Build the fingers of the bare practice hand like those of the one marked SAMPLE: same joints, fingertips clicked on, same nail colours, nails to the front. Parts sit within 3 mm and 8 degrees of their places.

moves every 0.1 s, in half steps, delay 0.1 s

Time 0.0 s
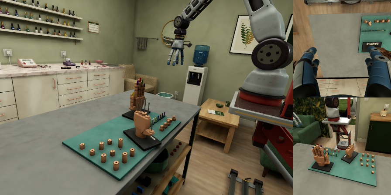C517 R549516521500600500446500416126t518426647i518574647m482574647r482426647e599399461

hold
R495498491t500504500i500496500m500496500r500504500
R487494475t500507500i500493500m500493500r500507500
R476494450500502498500t500510500i500490500m500490500r500510500
R466500429498504498500t500510500i500490500m500490500r500510500
R456510413496504496500t500509500i500490500m500490500r500510500
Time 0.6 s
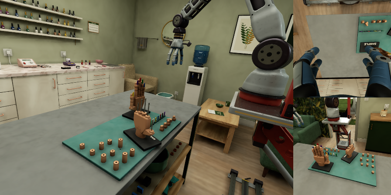C517 R545515512501600500445500417111t518437647i518563647m482563647r482437647e598397456

R453514407496504496500t500507500i500489500m500489500r500511500
R452516403495506495500t500505500i500489500m500489500r500511500
R452516403495506495500t500505500i500489500m500489500r500511500
R450520403493506495500t500506500i500489500m500489500r500511500
R450520403494506497500t500507500i500489500m500489500r500511500
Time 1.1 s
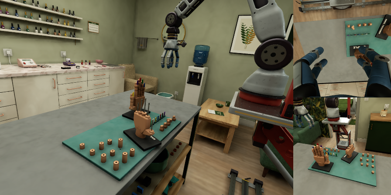C517 R534519490505600497442500419088t518446647i518549647m482549647r482451647e592397450

R450518403494508497500t500508500i500489500m500489500r500511500
R450518403493508495500t500509500i500489500m500489500r500511500
R450518403493508495500t500509500i500488500m500488500r500512500
R451518405493508495500t500509500i500489500m500489500r500511500
R451518405493508495500t500509500i500495500m500495500r500505500
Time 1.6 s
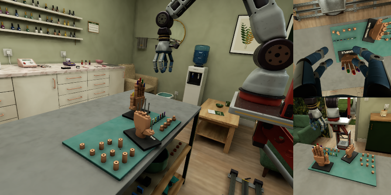C517 R521524463509599491436499423055t518460647i518531647m482531647r482469647e582400441

R451520405493508493500t500510500i500496500m500496500r500504500
R450518403493508493500t500510500
R450518403493508495500t500502499i500493498m500493498r500507498
R450518403493508495500t500505498i500489497m500489497r500511497
R450520403493510495500t500503500i500500499m500500499r500500499
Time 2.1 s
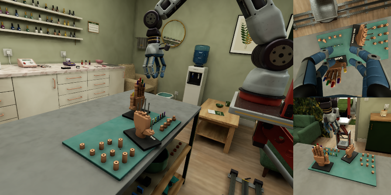C517 R509529438514598485430499428037t518470646i518523646m482523646r482477646e570406433

R451520405493508495500i500504501m500504501r500496501
R451518405493508495500
R449518405493508495500
R450520403493508495500
R450520403493508495500
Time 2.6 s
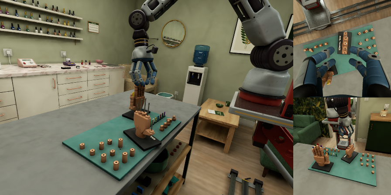C517 R498533415518596480426500433037t518473647i518526647m482526647r482474647e561412425

R450520403494506497500
R451524405494506497500
R453532409496506496500
R456548415496506496500
R461562420
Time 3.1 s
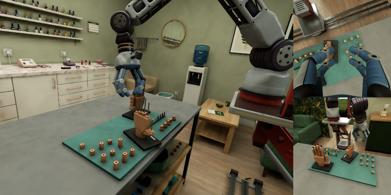C517 R485541389521594475422501438037t518474647i518527647m482527647r482473647e548426412

R466576431
R471588445498502500500
R479598458
R484604470
R490598479
